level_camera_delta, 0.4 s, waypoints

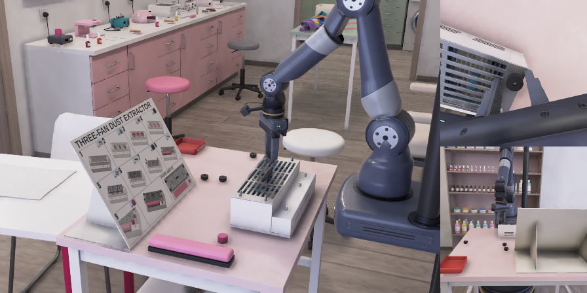R 166 611 1560, 0 100 0, -29 0 96, 36. Base. Camera 718, 1 35 94, 100 -2 0

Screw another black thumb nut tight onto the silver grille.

R499475508500496500500 B500500500
